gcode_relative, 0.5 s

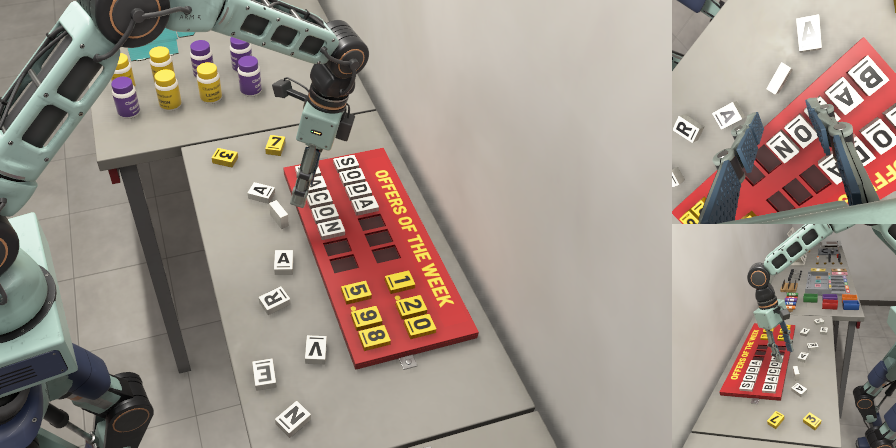R 539 109 98, -23 5 -97, 58 81 -10, 56. Base. Camera 208 -770 1007, 28 62 -73, 91 -41 0

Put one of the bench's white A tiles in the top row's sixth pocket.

G91 G1 X-5.3 Y21.7 Z-28.5 A12.2 B13.1 C32.2 S55.8
